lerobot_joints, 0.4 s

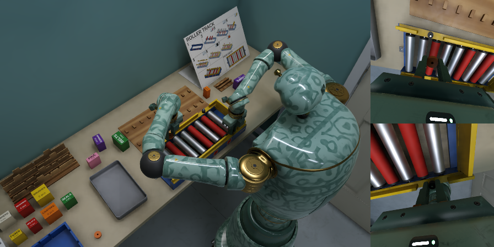R joints 101 17 -109 119 -120 87 -103, 339 -31 933, 0 0 -100, 0 -100 0, 16. L joints 101 47 -98 104 123 -103 88, 478 230 996, 0 0 -100, -1 -100 0, 26. Torso joints 338. Base. Camera -160 758 2134, 44 -43 -79, -68 -73 1
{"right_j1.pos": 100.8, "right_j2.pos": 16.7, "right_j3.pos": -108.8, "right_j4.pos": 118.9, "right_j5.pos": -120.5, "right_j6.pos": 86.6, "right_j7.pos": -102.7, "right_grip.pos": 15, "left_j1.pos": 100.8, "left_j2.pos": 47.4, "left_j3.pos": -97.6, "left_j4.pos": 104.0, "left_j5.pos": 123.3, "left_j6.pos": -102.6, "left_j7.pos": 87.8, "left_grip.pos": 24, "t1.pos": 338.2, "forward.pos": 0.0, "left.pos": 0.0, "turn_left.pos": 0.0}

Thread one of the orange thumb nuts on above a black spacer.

{"right_j1.pos": 99.8, "right_j2.pos": 16.3, "right_j3.pos": -109.6, "right_j4.pos": 118.4, "right_j5.pos": -121.4, "right_j6.pos": 85.8, "right_j7.pos": -102.2, "right_grip.pos": 0, "left_j1.pos": 100.8, "left_j2.pos": 47.4, "left_j3.pos": -97.6, "left_j4.pos": 104.1, "left_j5.pos": 123.3, "left_j6.pos": -102.6, "left_j7.pos": 87.8, "left_grip.pos": 0, "t1.pos": 338.2, "forward.pos": 0.0, "left.pos": -0.1, "turn_left.pos": 0.0}
